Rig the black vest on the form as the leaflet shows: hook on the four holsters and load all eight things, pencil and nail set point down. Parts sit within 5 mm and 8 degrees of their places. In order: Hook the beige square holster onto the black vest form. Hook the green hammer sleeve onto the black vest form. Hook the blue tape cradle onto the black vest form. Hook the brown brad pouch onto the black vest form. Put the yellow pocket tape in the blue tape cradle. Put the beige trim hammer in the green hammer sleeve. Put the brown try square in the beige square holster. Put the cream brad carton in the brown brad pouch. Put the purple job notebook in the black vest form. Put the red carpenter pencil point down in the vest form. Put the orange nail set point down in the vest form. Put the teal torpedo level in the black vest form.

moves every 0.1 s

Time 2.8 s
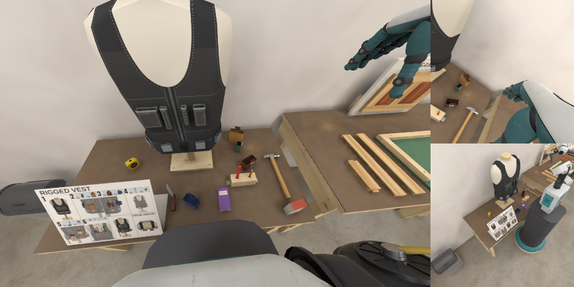C551 R582536325500600500489500599096t515488623i521606624m504606625r487607622l472604602e615508228 E494550

R498498501
hold
Ri501500500r500489501l500498501
Ri502500500m501500500r500458494l502476507
Rm502500500r502437467l506446496
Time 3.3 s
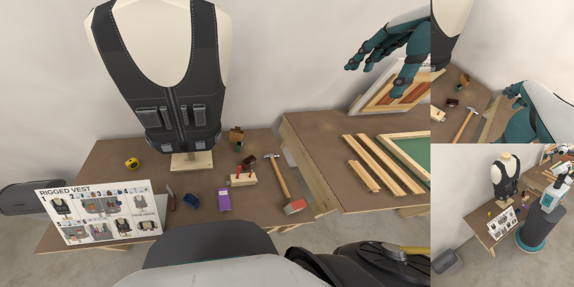C551 R582536325500600500489500599096t515488623i523605624m505606625r487575619l473587608e615508228 E494550

Rm502500500r503451448l507440468
Ri501500500l505464455
Rl501491466
Rl500501485
Rr500501495
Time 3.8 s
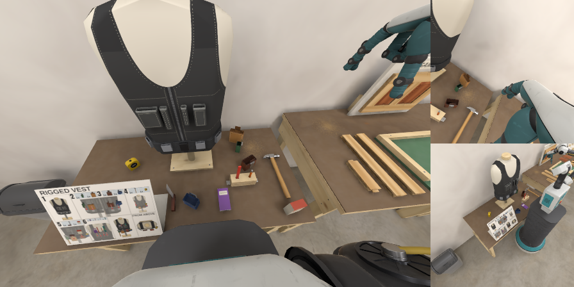C551 R582536325500600500489500599096t515488623i524605624m506606625r490539570l479539562e615508228 E494550

Rl500500497
R498501502499500499500
R499504503
R501508505498500498500
R502511506497501497500
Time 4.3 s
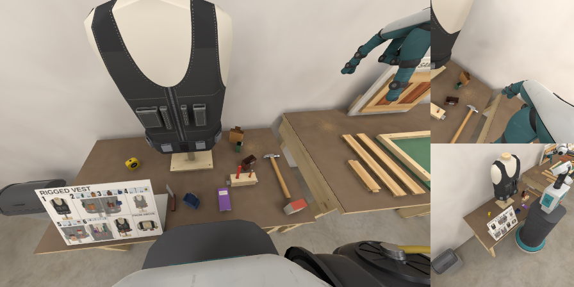C551 R583539326502600498489502599096t515488623i524605624m506606625r490540566l478539559e616510230 E494550

R503515507495501496500
R503519508495501495500
R504522508495501494500
R505526508494501494500
R506529508493501493500
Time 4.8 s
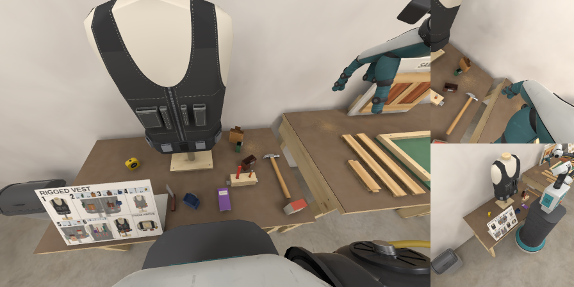C551 R587551329511599488492513599096t515488623i524605624m506606625r490540566l478539559e618512237 E494550

R506532508493501493500
R506535507493501492500
R507538506493502491500
R507540504493502491500
R507542502494501491500
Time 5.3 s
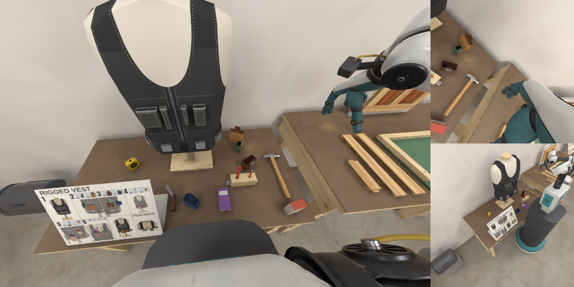C551 R592572331525594475498527596096t515488623i524605624m506606625r490540566l478539559e621519248 E494550

R507544500494501490500
R507546498494501490500
R507545495494502490500
R506546491495502490500
R506546488496501489500
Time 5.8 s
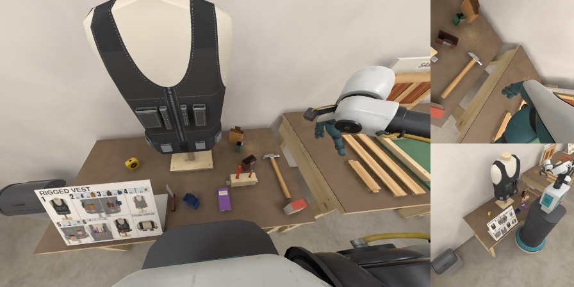C551 R597596327540585464506536593096t515488623i524605624m506606625r490540566l478539559e624535256 E494550

R506543487497501489500
R507536486499500488500
R508525488502499487500
R508517490505498486500
R508509492506497486500
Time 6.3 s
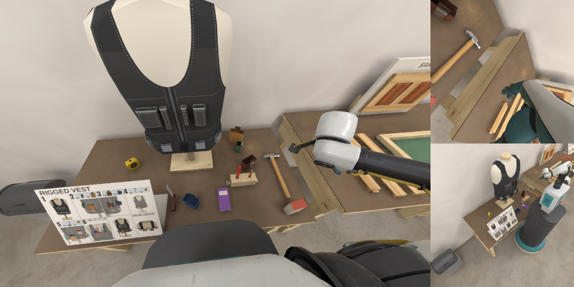C551 R603611321558575467513531594096t515488623i524605624m506606625r490540566l478539559e626551256 E494550

R507503493507497486500
R505499493508497486500
R503497494510497487500
R501496496512497489500
R497495501513495491500
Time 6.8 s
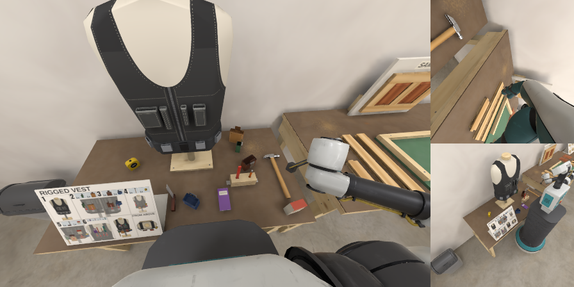C551 R606611319574565483513511599096t515488623i524605624m506606625r490540566l478539559e626564250 E494550

R492494506514492492500
R487493511515488494500
R482494514515486496500
R479495513515485498500
R478497511515485499500
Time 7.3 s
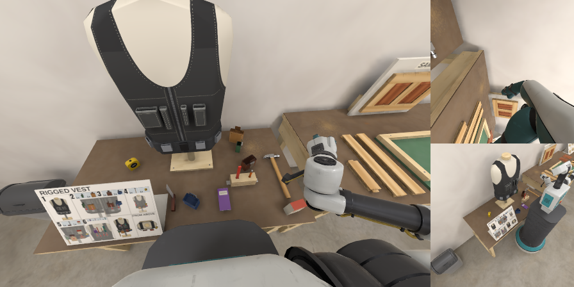C551 R599608325579559518490483598096t515488623i524605624m506606625r490540566l478539559e627564248 E494550

R481500506514488501500
R487504501513492503500
R494507496514496505500
R501509490514501505500
R505510486513504505500e493520468
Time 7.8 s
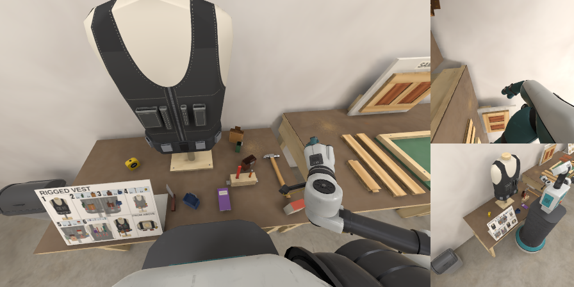C551 R596611324573556539484458589096t515488623i524605624m506606625r490540566l478539559e626570237 E494550

R506511486511504505500e490524464
R506511485510505505500
R505510484509504503500
R503511484508503502500
R502510485507503502500
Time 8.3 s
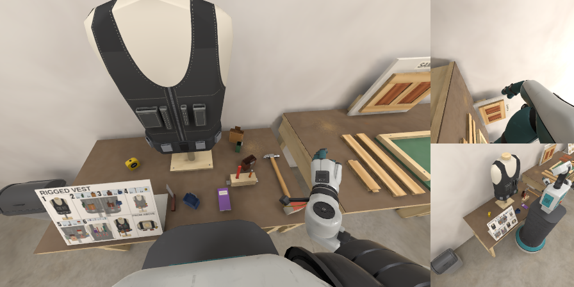C551 R600616315572554544493443582096t515488623i524605624m506606625r490540566l478539559e620581220 E494550

R501508487505502502500
R500507488504502501500
R499506490504501501500
R499505491503501501500
R499504493502501500500
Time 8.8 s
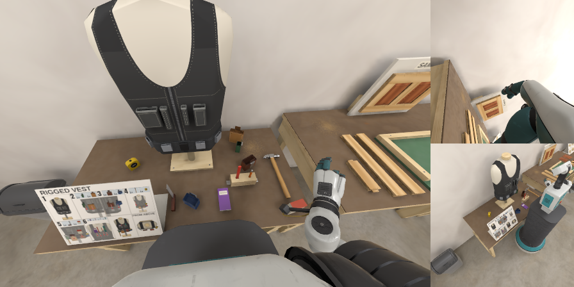C551 R601620309572552546496437577096t515488623i524605624m506606625r490540566l478539559e616584211 E494550

R499503495502501500500
R498502497
hold
hold
hold
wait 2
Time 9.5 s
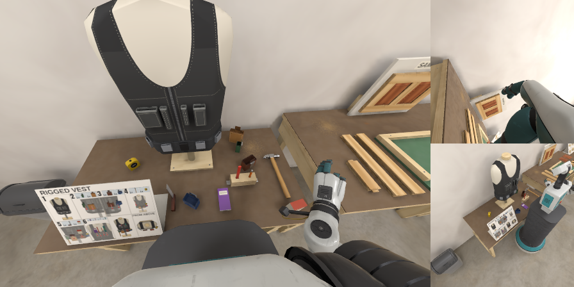C551 R601621308572551546497436576096t515488623i524605624m506606625r490540566l478539559e614585208 E494550

R497498502
R496498502
hold
hold
hold
B500500501
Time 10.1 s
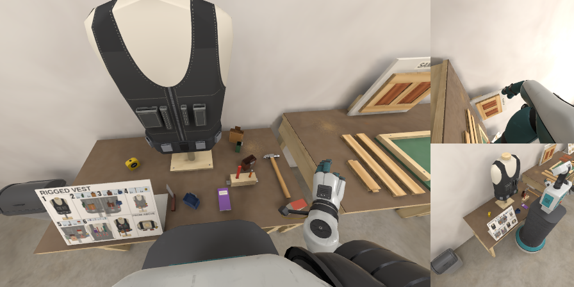C551 R601620308572551546497436577096t515488623i524605624m506606625r490540566l478539559e613586207 E494550

B499500505
B497499512
B494498520
B492497528
B490496535
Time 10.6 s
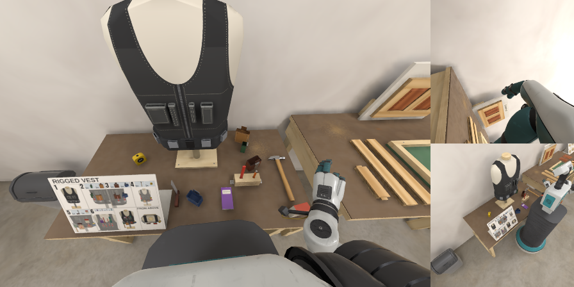C551 R601620308572551546497436577096t515488623i524605624m506606625r490540566l478539559e613586206 E494550

B488496542
B487495548
B485494555
B483494561
B482493566
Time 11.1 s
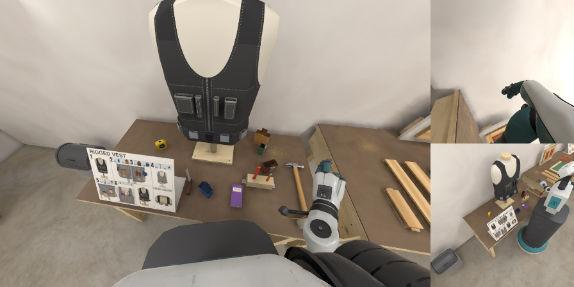C551 R601620308572551546497436577096t515488623i524605624m506606625r490540566l478539559e612586205 E494550

B481493569
B480492574
B480492576
B479491578
B477491582
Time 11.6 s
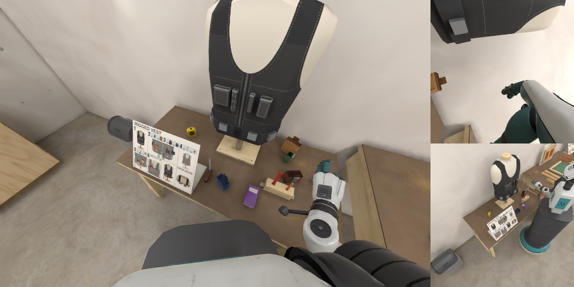C551 R601620308572551546497436577096t515488623i524605624m506606625r490540566l478539559e612586205 E494550

B477491583
B478491583
B478491582
B478491582
B479491578
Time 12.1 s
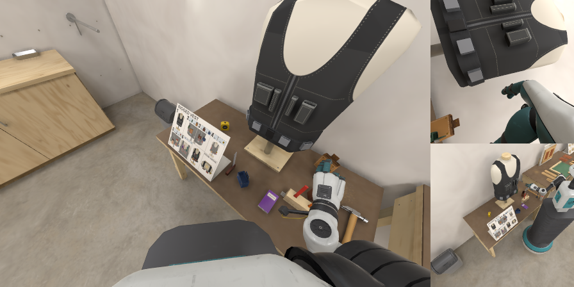C551 R601620308572551546497436577096t515488623i524605624m506606625r490540566l478539559e612586206 E494550

B479492576
B480492574
B481493569
B482493565
B484494559
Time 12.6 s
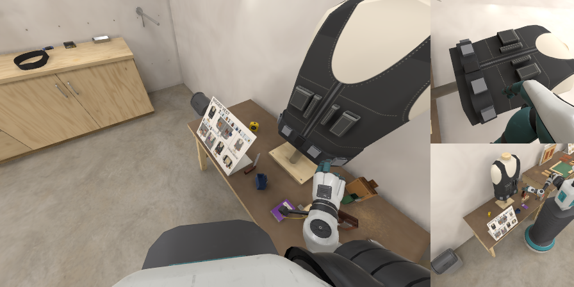C551 R601620308572551546497436576096t515488623i524605624m506606625r490540566l478539559e612587206 E494550

B485494554
B487495547
B489496541
B491497533
B493498526
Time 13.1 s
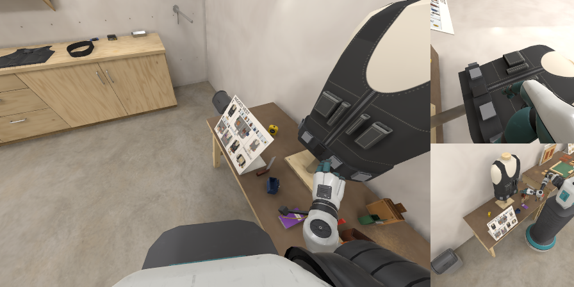C551 R601620308572551546497436577096t515488623i524605624m506606625r490540566l478539559e612587207 E494550

B495498519
B497499512
hold
hold
hold
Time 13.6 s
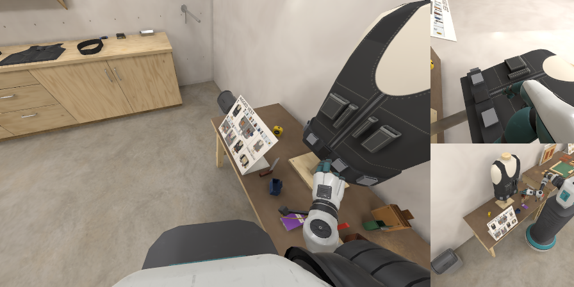C551 R601620308572551546497436577096t515488623i524605624m506606625r490540566l478539559e613587207 E494550

E490498
E467495
E436490
E404485
E377481
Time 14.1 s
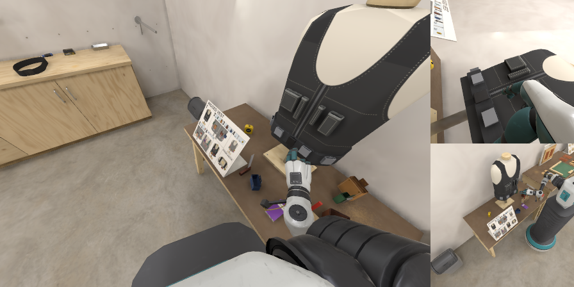C548 R574621333556551565475436572096t515488623i524605624m506606625r490540566l478539559e615587240 E478547

E360478
E353477
E358477
E374480
E401484
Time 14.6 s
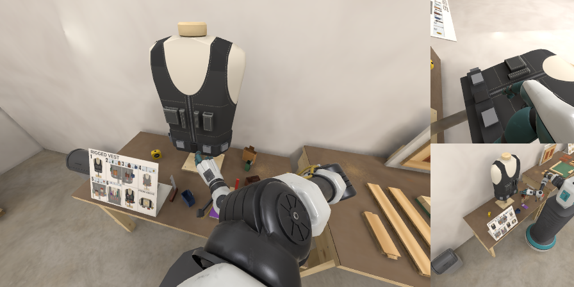C541 R484624353497551586432436536096t515488623i524605624m506606625r490540566l478539559e577590313 E435540

E435490
hold
hold
hold
hold
hold
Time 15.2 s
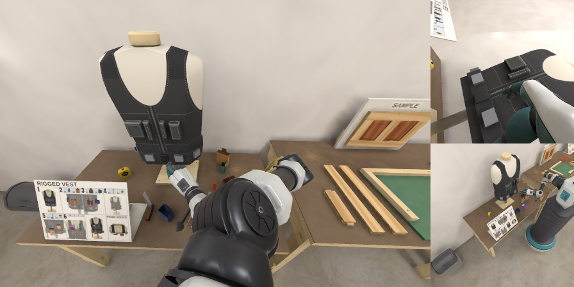C540 R463625348482551584427436524096t515488623i524605624m506606625r490540566l478539559e562590324 E425539

hold
R499501499
R501510503499500497500
R504521509498501493500
R506532515497501489500
R509540519495501487500
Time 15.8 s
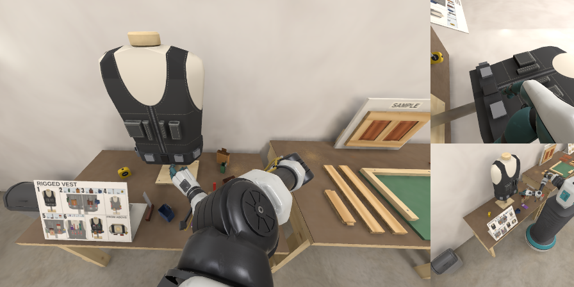C540 R466633352488555583422443526096t515488623i524605624m506606625r490540566l478539559e562590325 E425539

R512544523494501487500
R514545526493503487500
R516542530492505489500
R518537533491507492500
R521529538492511495500
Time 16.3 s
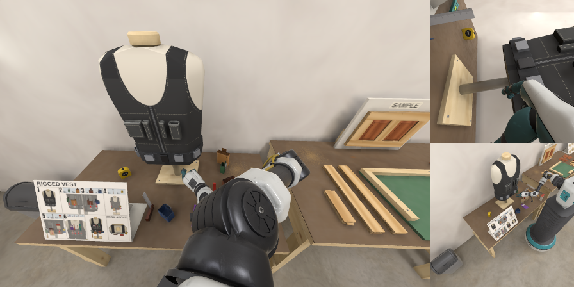C540 R474656367505566575415464538096t515488623i524605624m506606625r490540566l478539559e559589328 E425539

R524522542494515497500
R527514544497517499500
R530508544500517499500
R532504545502516497500
R531502545502513495500
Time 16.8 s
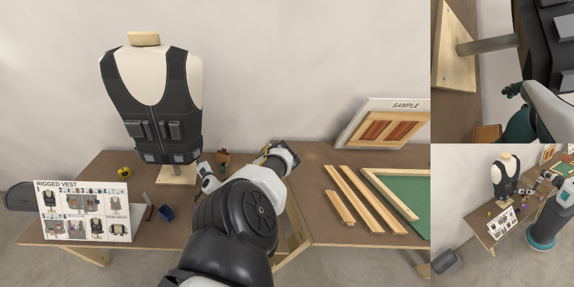C540 R490664390528569567428469562096t515488623i524605624m506606625r490540566l478539559e554584335 E425539

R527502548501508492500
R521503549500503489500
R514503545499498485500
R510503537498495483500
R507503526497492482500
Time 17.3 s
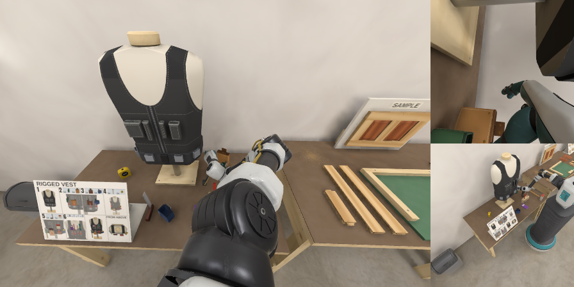C540 R501667414545561565425485565096t515488623i524605624m506606625r490540566l478539559e548583338 E425539

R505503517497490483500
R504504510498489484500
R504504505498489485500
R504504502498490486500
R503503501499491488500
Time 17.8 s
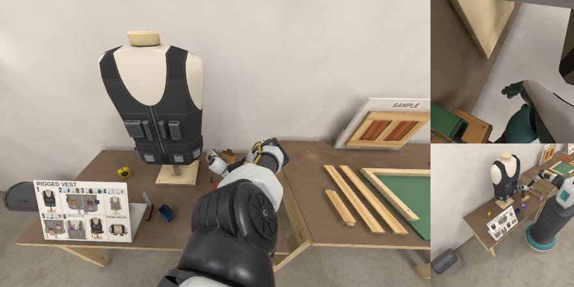C540 R504669420548550572414511550096t515488623i524605624m506606625r490540566l478539559e548585338 E425539

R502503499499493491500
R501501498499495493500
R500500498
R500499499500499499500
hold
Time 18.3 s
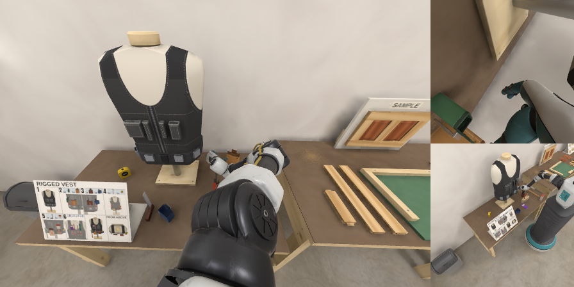C540 R505671420548546575412521543096t515488623i524605624m506606625r490540566l478539559e548587337 E425539

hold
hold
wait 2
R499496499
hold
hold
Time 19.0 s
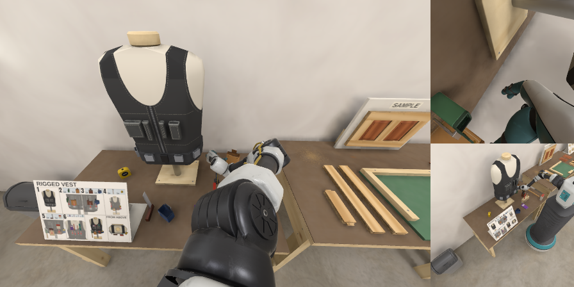C540 R505671420547546575412521543096t515488623i524605624m506606625r490540566l478539559e548586337 E425539

hold
R499496500500503503500
R498494500501506506500
R497492498502508509500
R497490496502510511500
R497489492503512513500
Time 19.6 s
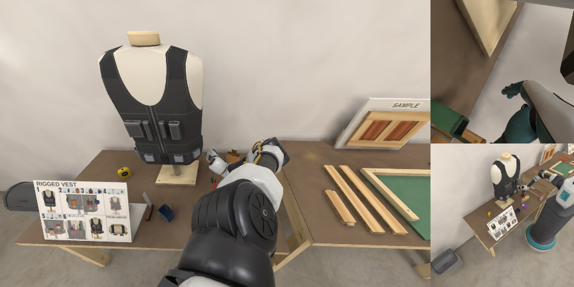C540 R505669419549551571415509553096t515488623i524605624m506606625r490540566l478539559e548584338 E425539

R496488488504513513500
R496486480506513512500
R497484471508512511500
R497482460508510506500
R498480453507508499500
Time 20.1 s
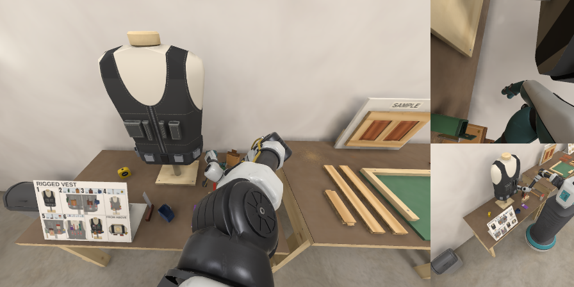C540 R504662407553554565429486569096t515488623i524605624m506606625r490540566l478539559e549581339 E425539

R497480453504505490500
R496482457501501483500
R494484464499498480500
R493486470497497480500
R493488475496497481500
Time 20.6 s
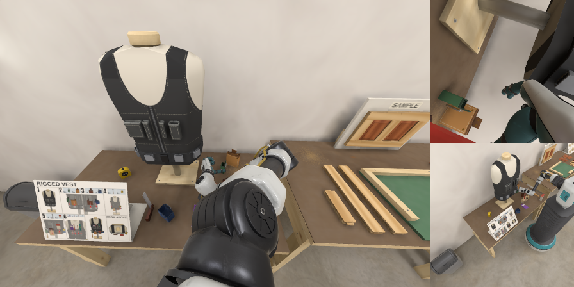C540 R502653387565537566428503570096t515488623i524605624m506606625r490540566l478539559e553587334 E425539

R492489478495496482500
R492489479495496482500
R491488480494496482500
R491488481493496482500
R490489482493496482500
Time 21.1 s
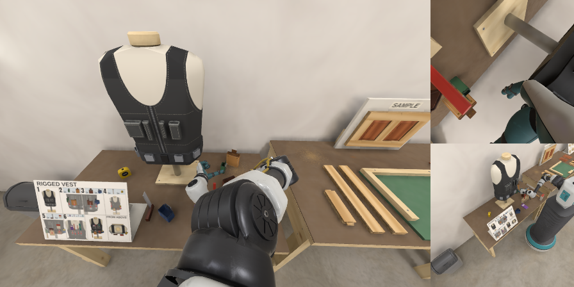C540 R499647376570522568429533562096t515488623i524605624m506606625r490540566l478539559e554596327 E425539

R491490484493496483500
R491490485493496485500
R493491488494497487500
R494493490496498490500
R496495494498499494500
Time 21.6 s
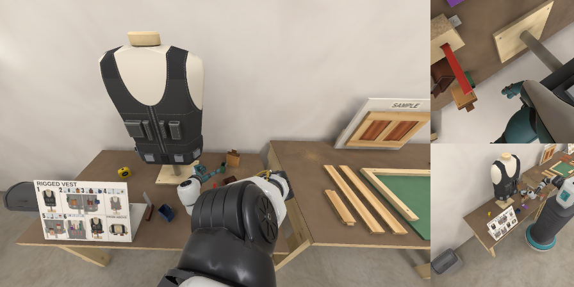C540 R496643370570512570437556553096t515488623i524605624m506606625r490540566l478539559e552607320 E425539

hold
hold
hold
R498499499
hold
B496497496
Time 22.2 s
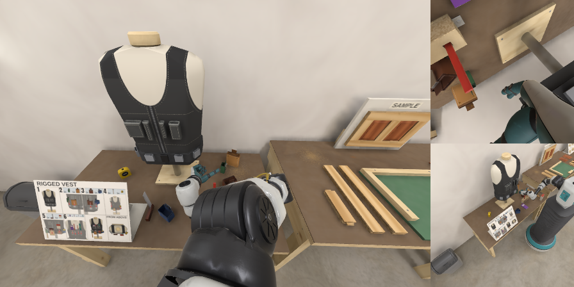C540 R495642369570511570438558553096t515488623i524605624m506606625r490540566l478539559e552608319 E425539

B489493487
B482488477
B476484469
B471481462
B468479458
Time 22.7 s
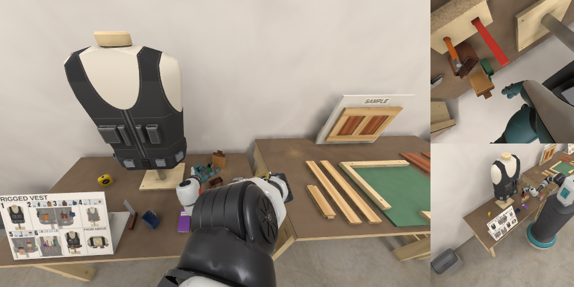C540 R496643369570511570438558553096t515488623i524605624m506606625r490540566l478539559e553607320 E425539

B466478457
B466479458
B469480460
B473482464
B478486472
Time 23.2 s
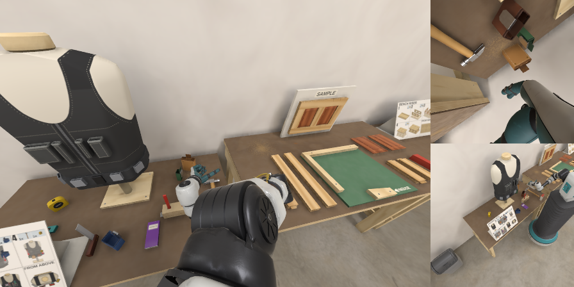C540 R495642369570511570438558553096t515488623i524605624m506606625r490540566l478539559e550608319 E425539

B485490480
R497499498500500500500 B493495490
hold
hold
hold
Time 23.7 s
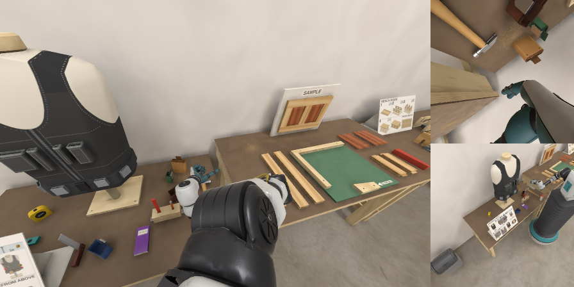C540 R495642369570511570438558553096t515488623i524605624m506606625r490540566l478539559e551608319 E425539

hold
R501499500
hold
hold
hold
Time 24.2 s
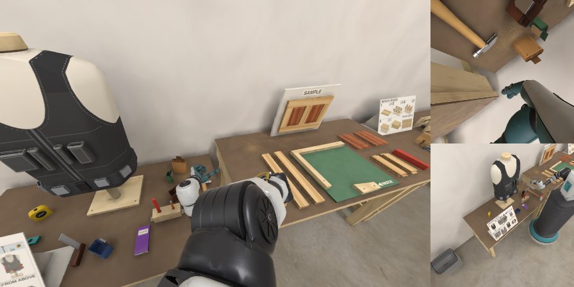C540 R495642369570511570438558553096t515488623i524605624m506606625r490540566l478539559e552607320 E425539

R496499500
R489501503499499502500
R479503508498497505500
R468506513497495508500
R461508517497494510500
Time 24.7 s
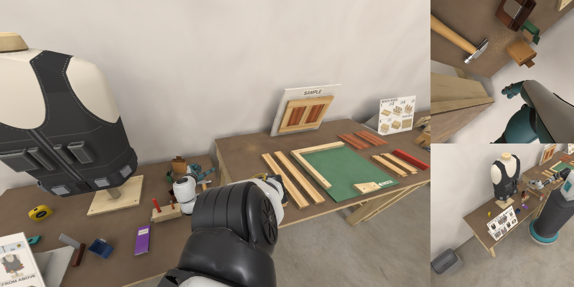C540 R487644373566518573432555549096t515488623i524605624m506606625r490540566l478539559e547610320 E425539

R456510519496493512500
R453511520495493512500
R452511521494492512500
R453511521494492513500
R453512521493492513500
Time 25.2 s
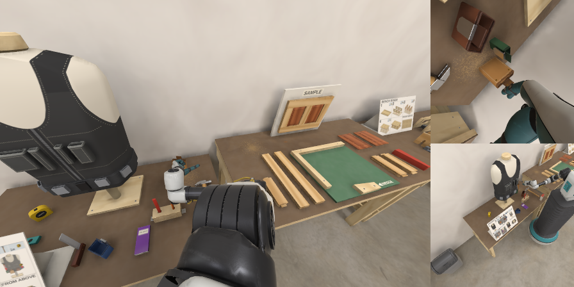C540 R464651384552537577417543535096t515488623i524605624m506606625r490540566l478539559e534618321 E425539

R454513522493493513500
R455514522492492513500
R459515522491492513500
R467515521491493511500
R475515519492493510500
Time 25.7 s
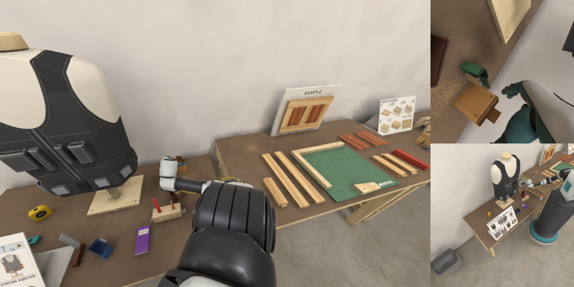C540 R441660395532558575406528519096t515488623i524605624m506606625r490540566l478539559e520621322 E425539

R484513515494494508500
R493510512495496506500
R497505506497497503500
hold
R500499499
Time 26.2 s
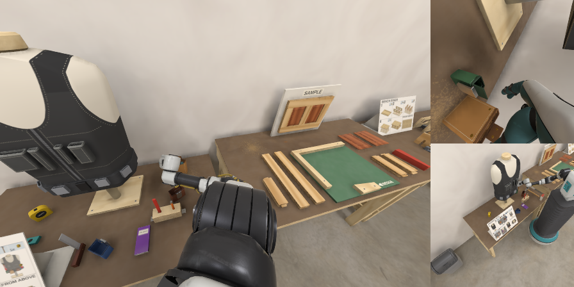C540 R436665400522566572403521511096t515488623i524605624m506606625r490540566l478539559e517619324 E425539

hold
hold
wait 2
R502499499
hold
R501499499
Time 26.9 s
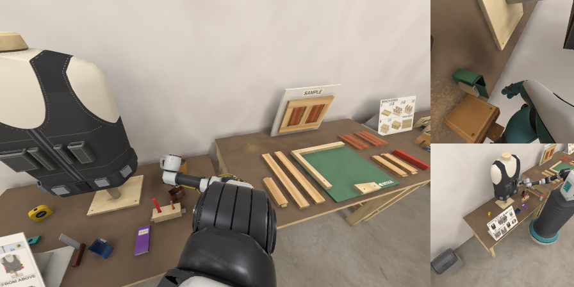C540 R437666400522566572403521511096t515488623i524605624m506606625r490540566l478539559e517619325 E425539

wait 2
R503507508
R506515518
R507520523
R507520522
R506516518
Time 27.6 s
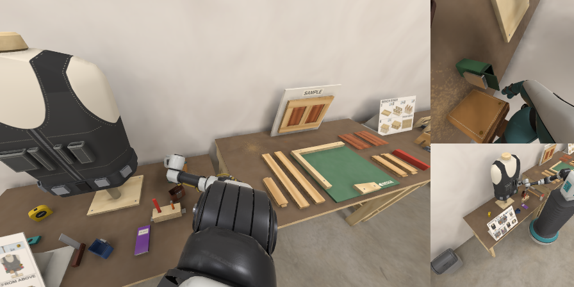C540 R440674409522566572403521511096t515488623i524605624m506606625r490540566l478539559e513620325 E425539

R504511512
R502505506
hold
hold
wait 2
Rt500505501i500493501m500495500
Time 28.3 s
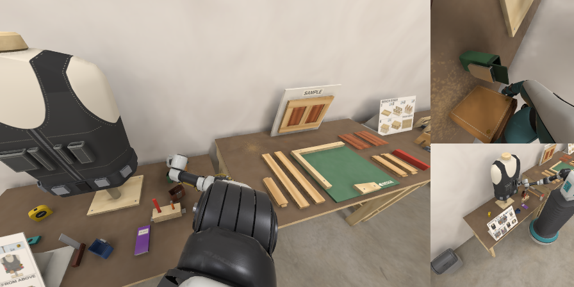C540 R440677413522566572403521511096t515488623i524605624m506606625r490540566l478539559e510620325 E425539

Ri500492501
Rt500499500i500497501m500495500
Ri500500501m500495500
R501498499m500495500
Rm500495500
